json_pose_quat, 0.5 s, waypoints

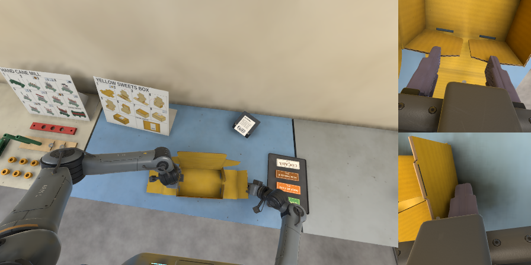R 297 -225 24, 31 56 -77, 4 -82 -58, 0. L 276 128 94, 1 -1 -100, -100 -2 -1, 63. Base. Camera 216 6 944, 36 4 -93, 10 -99 0
{"right": {"position": [0.297, -0.225, 0.024], "rotation": [0.302, -0.940, 0.030, -0.156], "gripper": 0.000}, "left": {"position": [0.276, 0.128, 0.094], "rotation": [0.001, 0.716, -0.699, 0.005], "gripper": 0.063}, "base": [0.000, 0.000, 0.000]}

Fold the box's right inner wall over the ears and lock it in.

{"right": {"position": [0.296, -0.201, 0.066], "rotation": [0.140, -0.976, 0.000, -0.167]}, "left": {"position": [0.274, 0.129, 0.089], "rotation": [0.001, 0.716, -0.698, 0.003]}}
